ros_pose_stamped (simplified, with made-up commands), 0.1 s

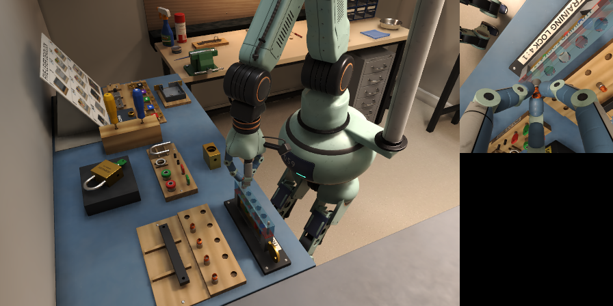R 361 89 132, 0 0 -100, 100 -2 0, 7, tips 0 -11 147, 10 6 147, -10 6 146. Base. Camera 757 540 684, -48 -62 -62, -79 62 -1
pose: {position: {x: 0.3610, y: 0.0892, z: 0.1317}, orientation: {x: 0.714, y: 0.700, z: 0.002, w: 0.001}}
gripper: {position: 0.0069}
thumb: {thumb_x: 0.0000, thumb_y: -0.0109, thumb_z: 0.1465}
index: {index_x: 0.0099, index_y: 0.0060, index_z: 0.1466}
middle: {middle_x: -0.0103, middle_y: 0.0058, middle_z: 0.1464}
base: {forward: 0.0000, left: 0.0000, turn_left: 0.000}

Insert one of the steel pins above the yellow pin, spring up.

pose: {position: {x: 0.3611, y: 0.0892, z: 0.1207}, orientation: {x: 0.714, y: 0.700, z: 0.002, w: 0.001}}
gripper: {position: 0.0000}
thumb: {thumb_x: 0.0000, thumb_y: -0.0046, thumb_z: 0.1437}
index: {index_x: 0.0009, index_y: 0.0004, index_z: 0.1419}
middle: {middle_x: -0.0019, middle_y: 0.0003, middle_z: 0.1418}
base: {forward: 0.0001, left: 0.0000, turn_left: 0.000}
